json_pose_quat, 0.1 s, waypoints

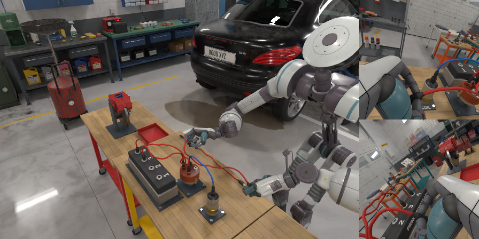R 722 -230 200, 86 32 -39, 36 -93 5, 0, tips 23 44 132, 28 70 134, 9 56 79. L 604 147 193, 19 -69 -69, -96 -28 2, 2, tips 23 -42 132, 27 -74 134, 9 -56 79. Base. Camera 1141 715 1009, -31 -79 -52, -92 39 -4
{"right": {"position": [0.722, -0.230, 0.200], "rotation": [0.082, -0.817, -0.168, -0.546], "gripper": 0.000, "thumb": [0.023, 0.044, 0.132], "index": [0.028, 0.070, 0.134], "middle": [0.009, 0.056, 0.079]}, "left": {"position": [0.604, 0.147, 0.193], "rotation": [0.243, 0.739, -0.549, 0.306], "gripper": 0.002, "thumb": [0.023, -0.042, 0.132], "index": [0.027, -0.074, 0.134], "middle": [0.009, -0.056, 0.079]}, "base": [0.000, 0.000, 0.000]}

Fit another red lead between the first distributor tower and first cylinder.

{"right": {"position": [0.727, -0.187, 0.205], "rotation": [0.040, -0.785, -0.083, -0.613], "thumb": [0.029, 0.068, 0.119], "index": [0.032, 0.047, 0.118]}, "left": {"position": [0.606, 0.167, 0.211], "rotation": [0.271, 0.724, -0.525, 0.355], "gripper": 0.000, "thumb": [0.029, -0.066, 0.120], "index": [0.032, -0.051, 0.120], "middle": [0.009, -0.056, 0.078]}}
